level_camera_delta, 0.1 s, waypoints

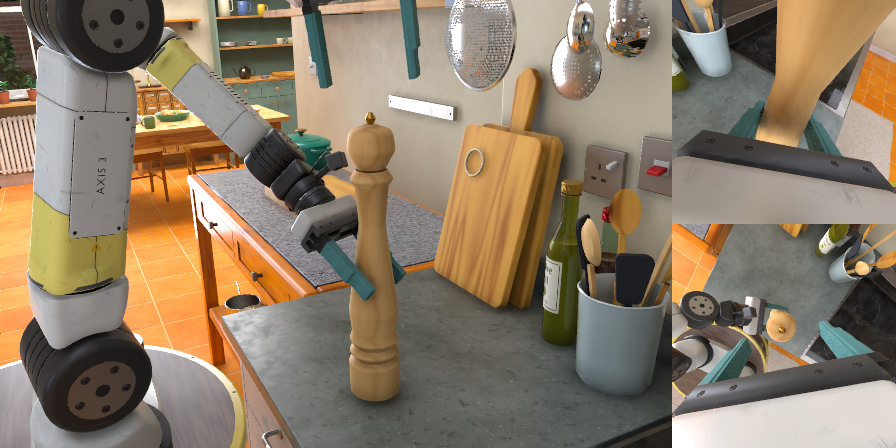R 39 70 821, 12 99 7, 94 -9 -32, 110. L 50 363 810, 60 60 -54, -67 0 -74, 61. Camera 553, -1 32 95, 100 4 0

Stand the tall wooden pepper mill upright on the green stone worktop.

R499500500500501500500 L499506501500499499490
